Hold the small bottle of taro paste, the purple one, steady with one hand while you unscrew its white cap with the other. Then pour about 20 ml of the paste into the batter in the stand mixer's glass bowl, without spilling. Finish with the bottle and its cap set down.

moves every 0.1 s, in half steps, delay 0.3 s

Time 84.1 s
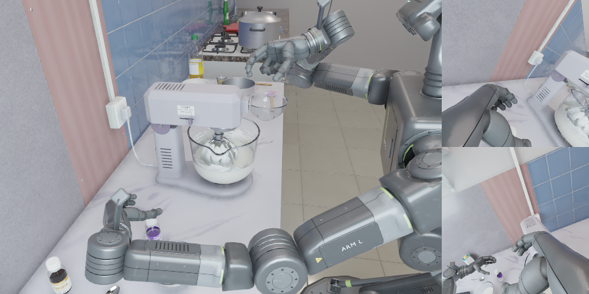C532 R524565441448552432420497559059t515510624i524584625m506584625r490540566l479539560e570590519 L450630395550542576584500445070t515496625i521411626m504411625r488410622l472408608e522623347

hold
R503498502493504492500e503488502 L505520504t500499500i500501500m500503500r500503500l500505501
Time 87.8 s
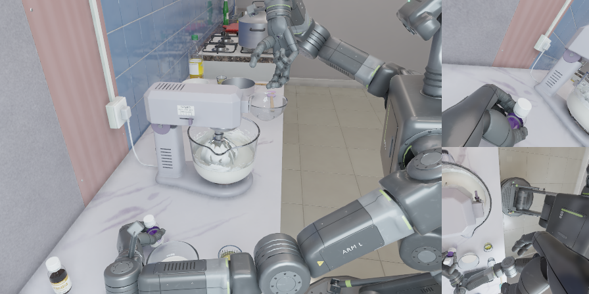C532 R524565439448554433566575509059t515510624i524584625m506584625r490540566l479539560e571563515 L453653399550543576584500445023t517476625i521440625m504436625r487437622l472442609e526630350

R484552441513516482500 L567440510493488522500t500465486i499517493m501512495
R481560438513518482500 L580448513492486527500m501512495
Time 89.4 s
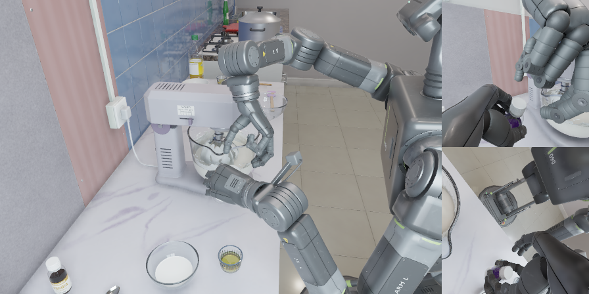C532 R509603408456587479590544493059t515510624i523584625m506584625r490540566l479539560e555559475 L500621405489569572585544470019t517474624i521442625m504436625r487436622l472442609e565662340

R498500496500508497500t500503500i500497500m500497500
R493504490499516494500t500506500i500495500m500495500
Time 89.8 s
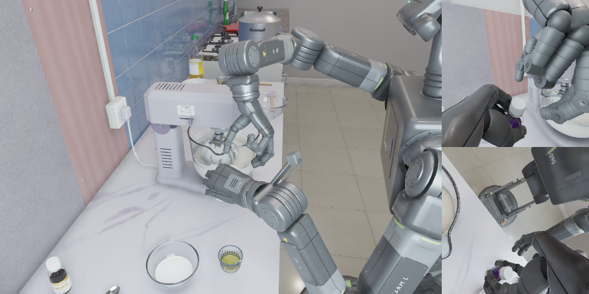C532 R509603408455587478589544493059t515510624i524584625m506584625r490540566l479539560e555559475 L500621405490569572584544470019t516474624i520442625m504436625r487436622l472442609e565662340

R492512491500520493500t500504500i500495500m500495500
R492512494501518496500t500504500i500495500m500495500
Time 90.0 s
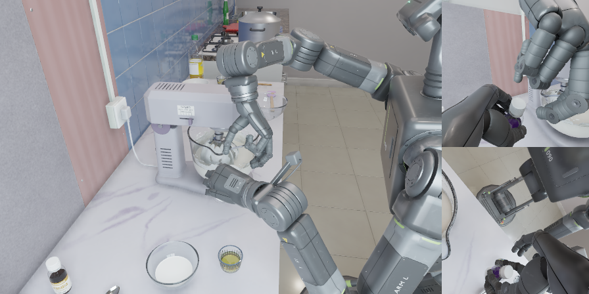C532 R508604407456588481590542489055t515512624i523581625m506582625r490540566l479539560e555559473 L500621405490569572584544470019t516474624i520442625m504436625r487436622l472442609e565662340

R494512495501512496500t500504500i500495500m500495500 Lm501513495
R495510496500508497500t500504500i500495500m500495500
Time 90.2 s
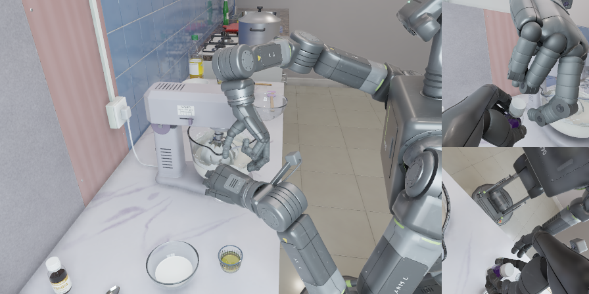C532 R507605405458589484590540482048t515515624i523579625m506579625r490540566l479539560e554560471 L500621405490569572584544470019t516474624i520442625m504436625r487436622l472442609e565662340

R497508500t500504500i500495500m500495500
R500506500t500504500i500495500m500495500
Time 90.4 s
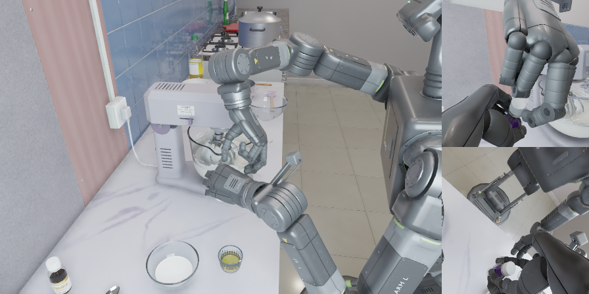C532 R506607405459590487590538476043t515518624i523575625m506575625r490540566l479539560e553561469 L500621405490569572584544470019t516474624i520442625m504436625r487436622l472442609e565662340

Rt500504500i500495500m500495500
Rt499504500i500495500m500495500
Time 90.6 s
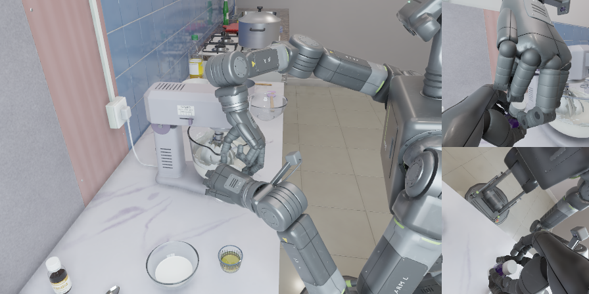C532 R505608404460591489589536474037t515520624i523572625m506572625r490540566l479539560e553562468 L500621405490569572584544470019t516474624i520442625m505436625r487436622l472442609e565662340

Rt499504500i500495500m500495500 Lt498467487i500515494m500513494r502509497
Rt500504500i500495500m500495500
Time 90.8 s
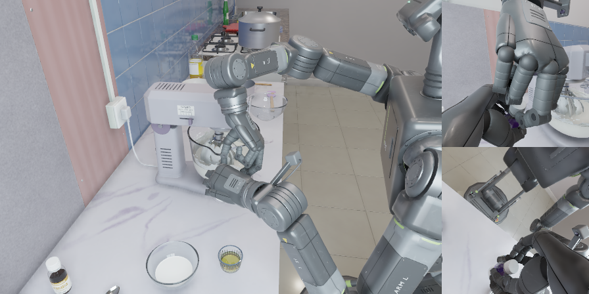C532 R505609404459591489589536473032t515522624i523569625m506569625r490540566l479539560e553563468 L500621405490569572584544470019t516474624i520442625m505436625r487436622l472442609e565662340

Rt500505500i500495500m500498500
Rt500505500i500499500m500501500
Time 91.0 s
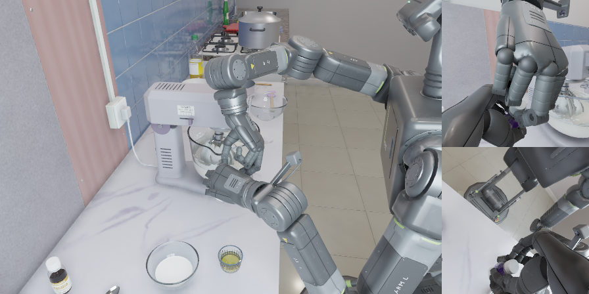C532 R505609404459591489589537473027t515524624i523566625m506566625r490540566l479539560e553563468 L500621405490569572584544470019t516474624i520442625m505436625r487436622l472442609e565662340

R502498507496498502500t500505499i500497499m500497499
R503500510489494504500t501514496i499492497m500491497r500501498l500500498
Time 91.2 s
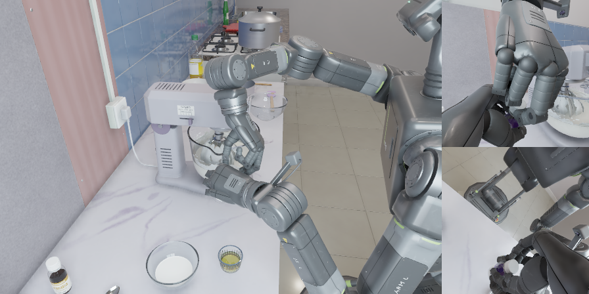C532 R505609404459591489589537473022t515527624i524564626m506564626r490540566l479539560e553563468 L500621405490569572585544470019t516474624i522443625m504436625r488436622l472442609e565662340

R503502512484492505500t502517494i498489496m500489495r500500497l501500497
R505502514484492505500t502518494
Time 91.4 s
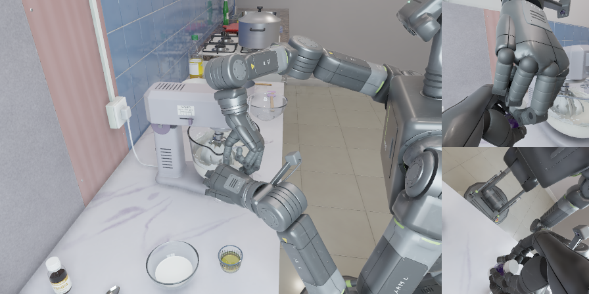C532 R505609404459591489589537473021t515528625i524563626m506564626r490540566l479539560e553563468 L500621405490569572585544470019t516474624i522443625m504436625r488436622l472442609e565662340

R505500514486492505500t502520493i498489496m499489495r500500497l501501497
R504500511489494504500t503522492i498489496m499489495r500500497
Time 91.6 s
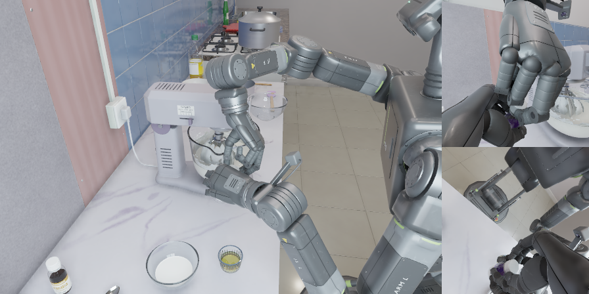C532 R505609404459590485589537474019t515529624i524563626m506564626r490540565l479539559e553563471 L500621405490569572585544470019t517474624i522443625m504436625r488436622l472442609e565662340

Rt503524491i498488496m499488495l500500498
Rm500488495r500500497l500500498
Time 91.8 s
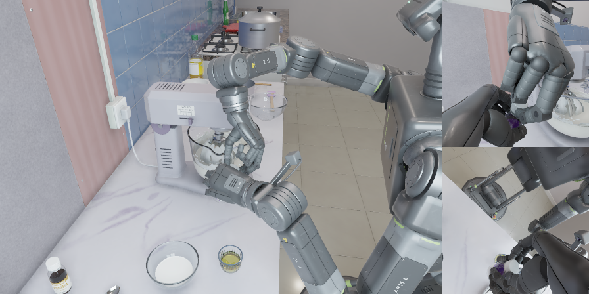C532 R505610405457588478589537474018t515529624i524562625m506563625r490540563l479539557e553565475 L500621405490569572585544470019t517474624i522442625m504436625r488436622l472442609e565662340

R502498504499500502500t503523492l500500498
hold
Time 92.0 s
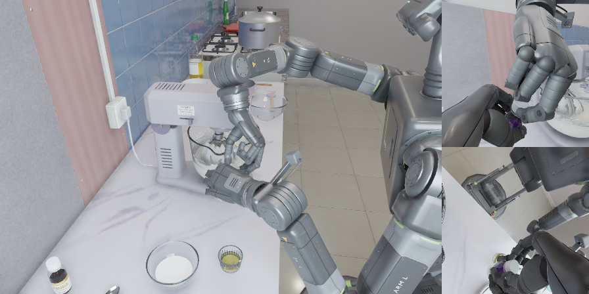C532 R505610406457586474589537475018t515529624i523562625m506563625r490540561l479540556e553566478 L500621406490569571584544470019t517474624i522442625m504437625r488436622l472442609e565662340

Rr500501498l500501498
hold
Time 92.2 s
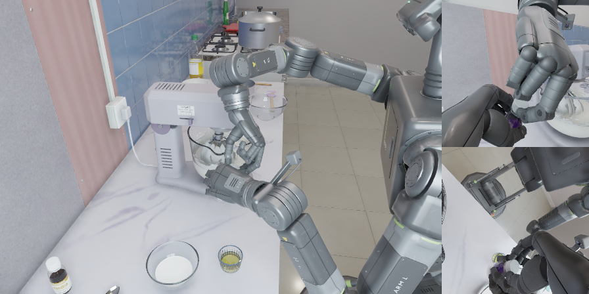C532 R505610406456586473589537475017t515530624i523562625m505563625r490540560l479540554e553566479 L500621406490569571584544470019t517474624i522442625m504437625r488436622l472442609e565662340

R502498504504494501500
R502498504509482504500r500501499l500501499
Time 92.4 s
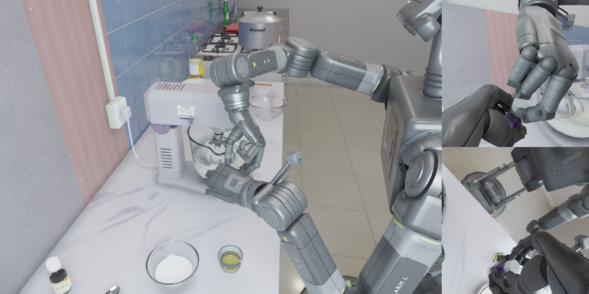C532 R505610406456585472589538475018t515530624i523562625m506563625r490540559l479540553e553566479 L500621405490569571584544470019t517474624i522442625m504437625r488436622l472442609e565662340

R502498504520464510500
R500498503528446516500
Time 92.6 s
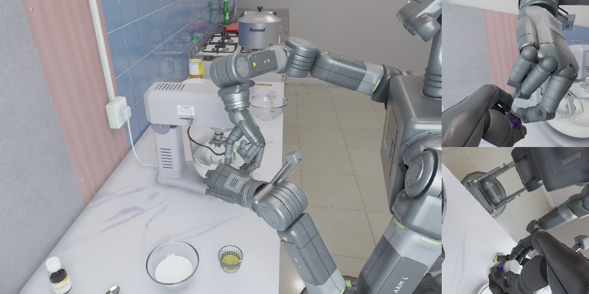C532 R505610406456585472589538475018t515530624i523562625m506563625r490541558l478541552e553566479 L500621406490569571584544470019t517474624i522442625m504437625r488436622l472442609e565662340

R500498503537428520500r499501499
R499496504542416524500
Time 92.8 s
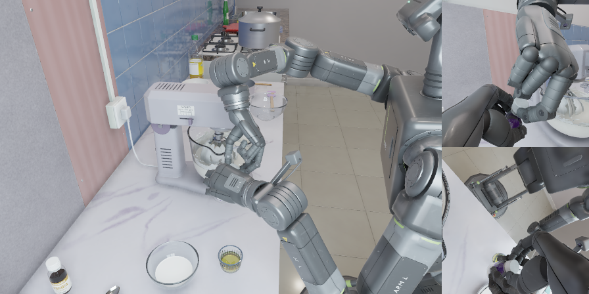C532 R505610406457586472590539481018t515530624i523562625m506563625r490541557l478541552e553566477 L500621406490569571584544470019t517474624i522442625m504437625r488437621l472442609e565662340

R499496504546410525500
R500496503548406526500
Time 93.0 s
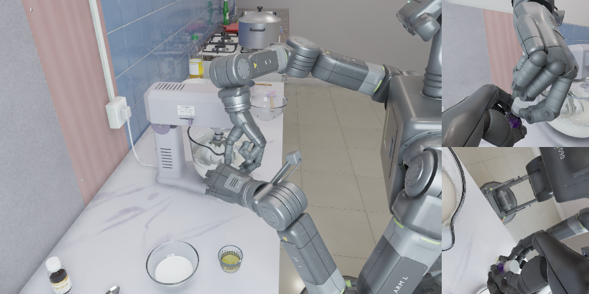C532 R505610406457586472590544500018t515530624i523562625m506563625r490541557l478542551e553564473 L500621406490569571584544470019t517474624i522442625m504437625r488437621l472442609e565662340

R500496503548406526500
R502496504547406528500
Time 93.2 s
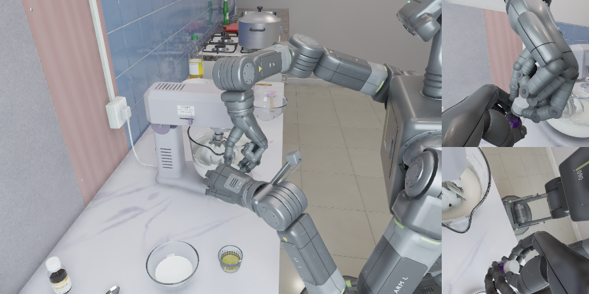C532 R505610406458587472581549532018t515529624i523561625m506562625r490542556l478542551e553561467 L500621405490569571584544470019t517474624i522442625m504437625r488437621l472442609e565662340

R502496501545406526500e508480506
R502498501546406525500e504490518
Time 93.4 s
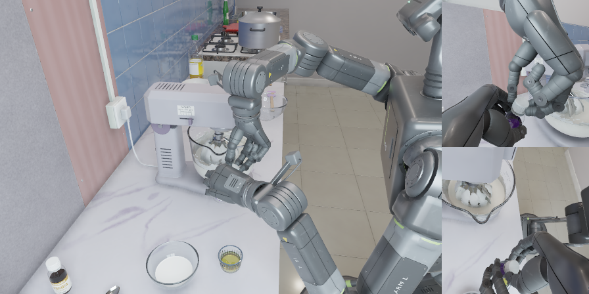C532 R505609406460588474561547564018t515529624i523561625m506562625r490542556l478542551e555558462 L500621405490569571584544470019t517474624i522442625m504437625r488437621l472442609e565662340

R503498500546408525500i499490497m500490496r500501500e500500527
R502498501545406526500e496510539
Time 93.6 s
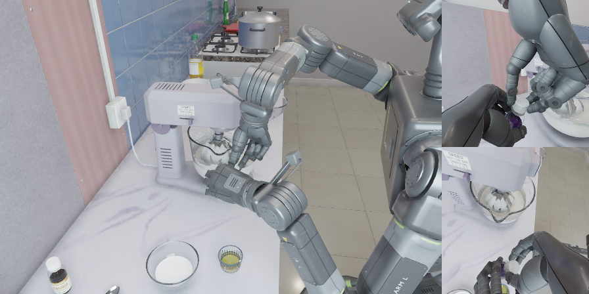C532 R505609406460588475523536590018t515528624i523560625m506561624r490542556l478542551e556554462 L500621405490569571585544469019t517474624i522442625m504437625r488437621l472442609e565661340

R504498501545406526500e495516554
R504498501545406526500t502526490m500491496e491534566
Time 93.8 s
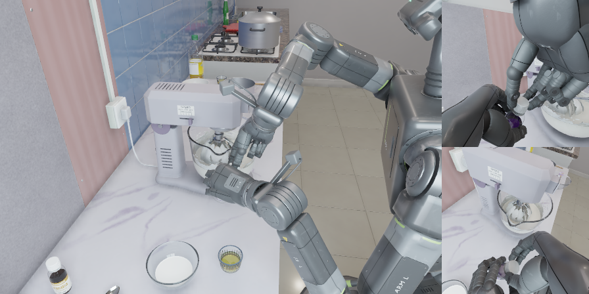C532 R505609406461589476498525597018t515528624i523560625m506561624r490542556l478542551e556554463 L500621405490569571584544469019t517474624i522442625m504437625r488437621l472442609e565661340

R504498501545406526500e489550574 Lt496467487m501513494r501508497
R503500502545406526500e493550585
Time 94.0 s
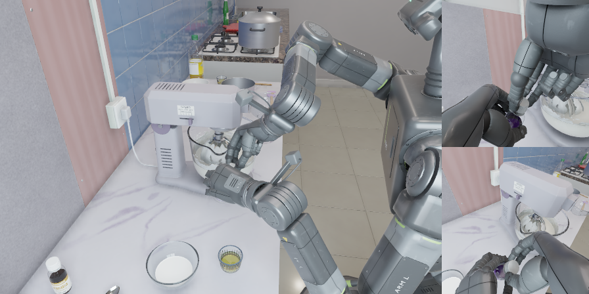C532 R505609406460589478465508593018t515528624i524560625m506561624r490543556l478542551e556554466 L500621405490569571585544470019t517474624i522442625m504437625r488437621l472442609e565661340

R505498504545406526500t501525491e510524590
R505500504546406525500
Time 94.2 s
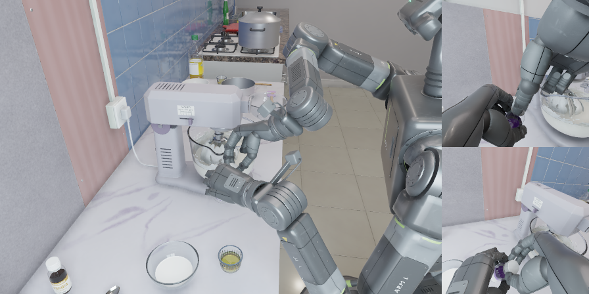C532 R505609406459589479437489577018t516528624i524561625m506561624r490543556l478542551e555557472 L500621406490569571585544469019t517474624i522442625m504437625r488437621l472442609e565661340

R506498502546404525500
R506500502546404525500
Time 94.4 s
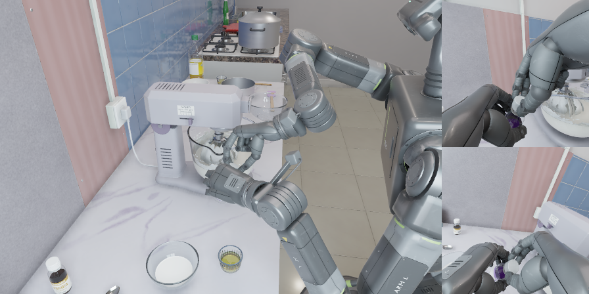C532 R505609406458589480418472549017t516529624i524561625m506561624r490543556l478542551e555562480 L500621406490569571585544470019t517474624i522442625m505437625r488437621l472442609e565661340

R505500504545404524500
R505500504545406524500e543462552
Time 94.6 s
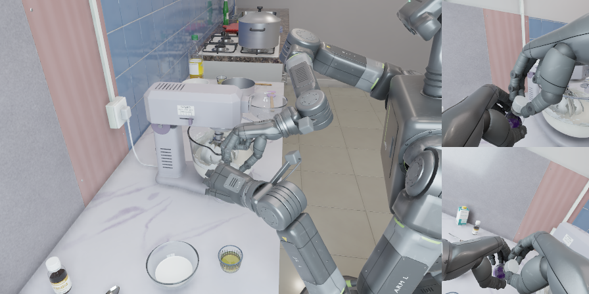C532 R505609406456588481410457506017t516529624i524561625m507562625r490543556l478542551e559561493 L500621406490569571585544469019t517474624i522442625m505437625r488437621l472442609e565661340

R505500506544406525500
R506502505545406524500t500522492i497487495m499488495e536434499
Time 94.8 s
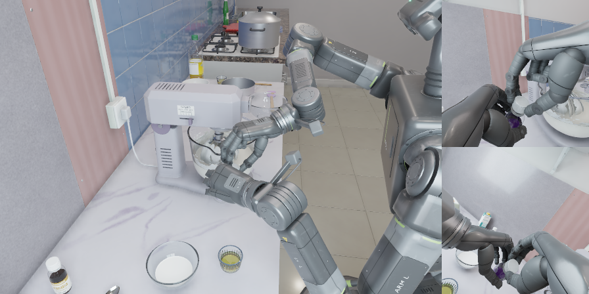C532 R505609405455587481418451469017t516530624i524562626m507562625r490543556l478542551e563559500 L500621406490569571585544469019t517474624i522442625m505437625r488436621l472442609e565661340

R505500504543410522500
R503496502539414522500
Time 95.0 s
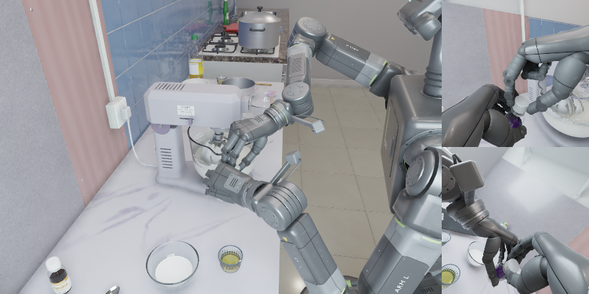C532 R505609406454587481432452445017t516530624i524562626m507563625r490543556l478542551e565556502 L500621406490569571585544469019t517474624i522442625m505437625r488436621l472442609e565661340

R502494504537418520500
R504496505536424519500
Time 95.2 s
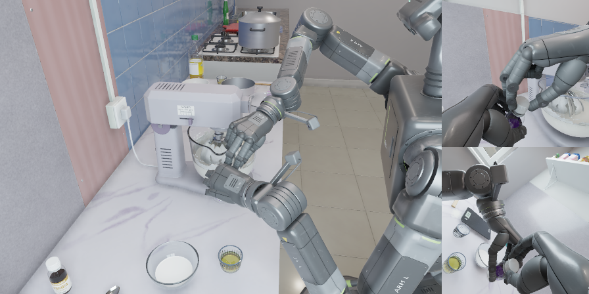C532 R506610406453586480458459419017t515531623i524563626m507564625r490543556l478542551e568550502 L500621406490569571585544469020t516474624i522442625m505437625r488436621l472442609e566661340

R502498507532436514500
R504498508520462507500
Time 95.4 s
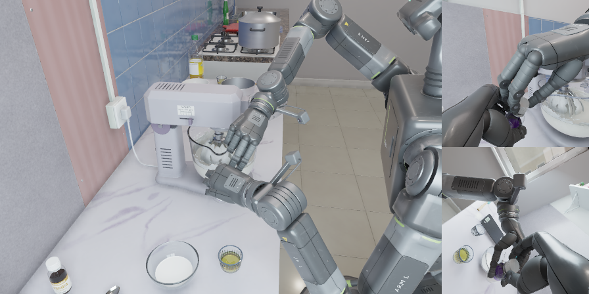C532 R506609406452585478488469406017t514531623i524563625m506564625r490543556l478542551e572539494 L500621406490569571585544470019t516474624i522442625m505437625r488436621l472442609e566661340

R505496506
R505494504
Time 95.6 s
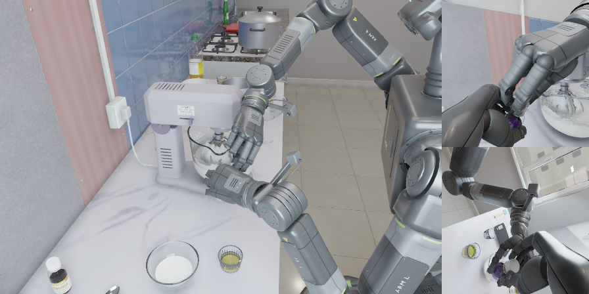C532 R506609406452584476517482403017t514531623i524563625m506564625r490543556l478542551e573533485 L500621405490569571584544470019t516474624i522442625m505437625r488436621l472442609e566661340

Rt504521493m500486494
R503496502
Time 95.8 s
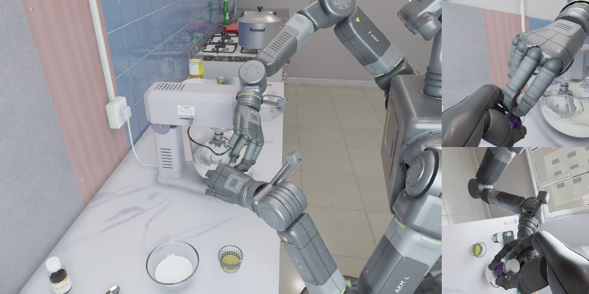C532 R506609406453585476532491406017t514531623i524563625m506564625r490543556l478542551e572532480 L500621406490569571585544470019t516474624i522442625m505437625r488436621l472442609e565661340

hold
hold
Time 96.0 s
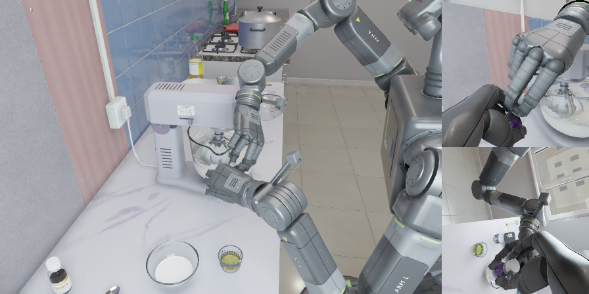C532 R506609406453585476534492406017t513531623i524562625m506564626r490543556l478542551e573532480 L500621406490569571584544469019t516474624i522442625m505437625r488436621l472442609e565661340

R504492501
R510482500
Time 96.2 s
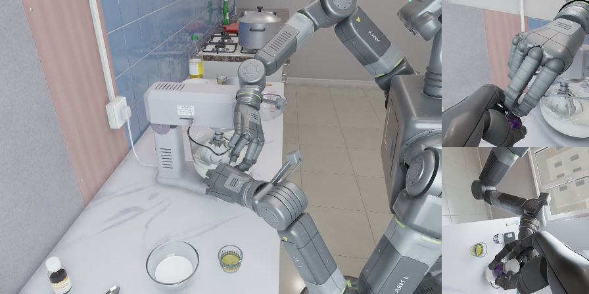C532 R506609406453585476534492406017t514531623i524562625m507564625r490543556l478542551e573532480 L500621406490569571584544469019t516474624i522442625m505437625r488436621l472442609e565661340

R524466508
R538454519495504496500
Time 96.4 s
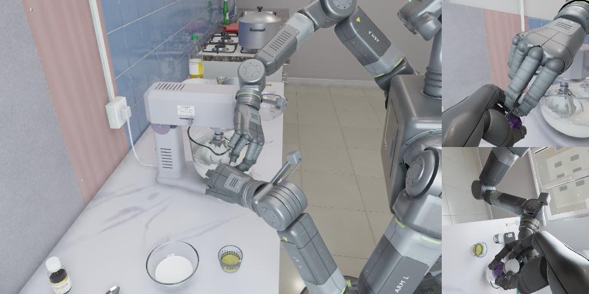C532 R506609406453585476534492406018t514531624i524562625m507564625r490543556l478542551e573532480 L500621406490569571584544469019t516474624i522442625m505437625r488436621l472442609e565661340

R564454535493512492500
R580464547491522488500 Lt499466487i498513495r501509496
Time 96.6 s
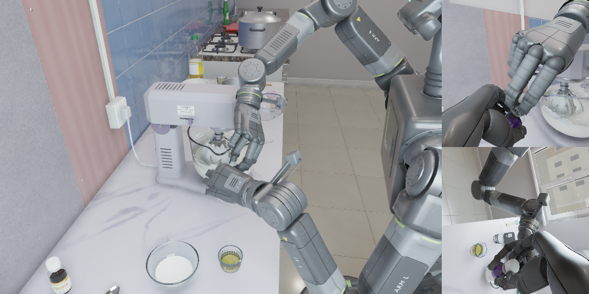C532 R506608406453585476533492406018t514530624i524562625m507564625r490543556l478542551e573531480 L500621406490569571585544469019t516474624i522442625m505437625r488436621l472442609e565661340

R584482555489528484500
R576500555489530482500 L501494498499500502500
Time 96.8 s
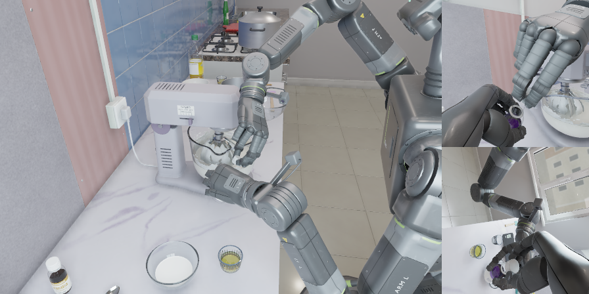C532 R509604408453585476533491406018t515530624i524562625m507563625r490543556l478542551e577528482 L500621405490569572585544470019t515474624i522443624m505437625r488436621l472442609e566661340

R565512554489532482500 L490478490495496506500
R558518553489532482500 L478456486493490512500
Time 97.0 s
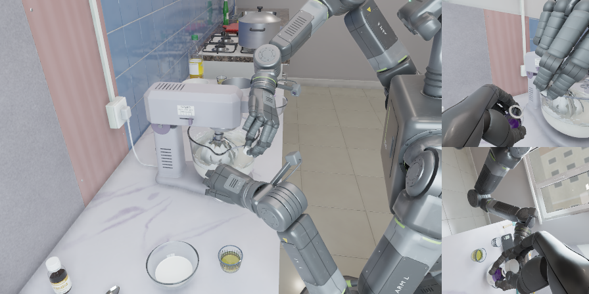C532 R517600413454586476525487404018t515530624i524562625m507563625r490543556l478542551e584524488 L500621405490569572584544470019t515474624i522443624m505437625r488436621l472442609e566661340

R550522553489532484500 L469442494490484520500
R545522554490532483500 L464444511488480523500
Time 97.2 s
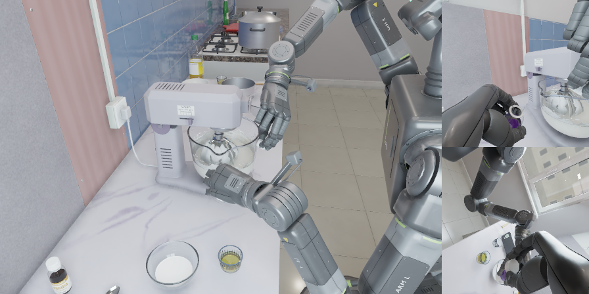C532 R525600418457587478514482403018t515530624i524562625m507563625r490543556l478542551e591522494 L500621405489569572584544470019t516474624i521443625m505437625r488436621l472442609e566661340

R539522554492534484500 L465454536485480526500
R535522554492534484500 L468466559485480526500
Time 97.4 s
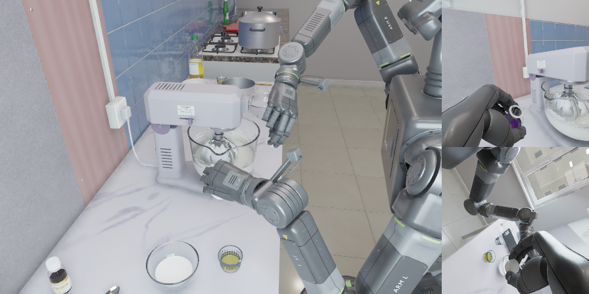C532 R531602424460589479502478403018t515530624i524562625m507563625r490543556l478542551e596523501 L498617403485570570583547471019t516474624i521443625m505437625r488436621l472442609e562660339

R532524554492534484500 L474478578487478528500
R528522553492534484500 L477486590487478528500t500467487m500514493r501508497
